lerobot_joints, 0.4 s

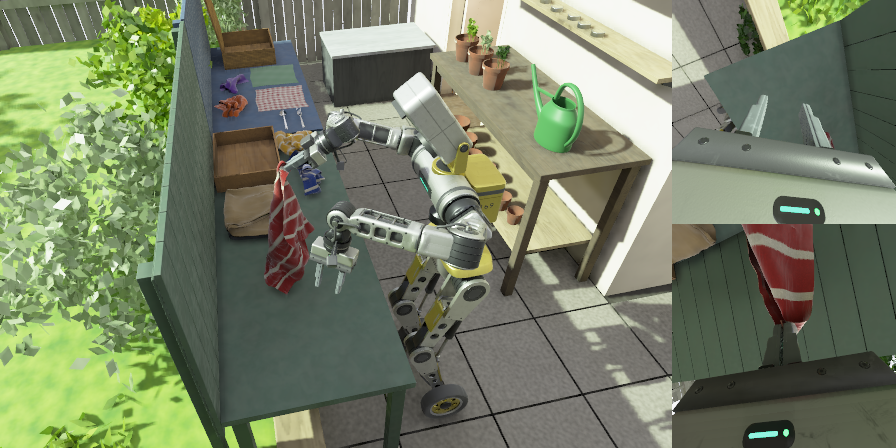R joints 104 17 -65 98 -133 108 71, 528 -56 1290, 84 -10 -54, 12 99 1, 2. L joints -38 130 51 94 107 -86 92, 480 323 1165, 22 15 -96, 83 -54 11, 45. Torso joints 440. Base. Camera 591 1146 2112, -12 -74 -66, -98 19 -3
{"right_j1.pos": 104.0, "right_j2.pos": 16.9, "right_j3.pos": -65.2, "right_j4.pos": 98.2, "right_j5.pos": -132.5, "right_j6.pos": 107.6, "right_j7.pos": 70.6, "right_grip.pos": 2, "left_j1.pos": -38.1, "left_j2.pos": 130.4, "left_j3.pos": 50.6, "left_j4.pos": 94.2, "left_j5.pos": 106.9, "left_j6.pos": -86.1, "left_j7.pos": 91.8, "left_grip.pos": 41, "t1.pos": 439.6, "forward.pos": 0.0, "left.pos": 0.0, "turn_left.pos": 0.0}

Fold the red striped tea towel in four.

{"right_j1.pos": 114.8, "right_j2.pos": 12.5, "right_j3.pos": -73.3, "right_j4.pos": 84.7, "right_j5.pos": -127.2, "right_j6.pos": 110.1, "right_j7.pos": 75.7, "right_grip.pos": 0, "left_j1.pos": -38.2, "left_j2.pos": 130.3, "left_j3.pos": 50.6, "left_j4.pos": 94.4, "left_j5.pos": 106.8, "left_j6.pos": -86.0, "left_j7.pos": 91.9, "left_grip.pos": 41, "t1.pos": 440.9, "forward.pos": 0.0, "left.pos": 0.0, "turn_left.pos": 0.0}
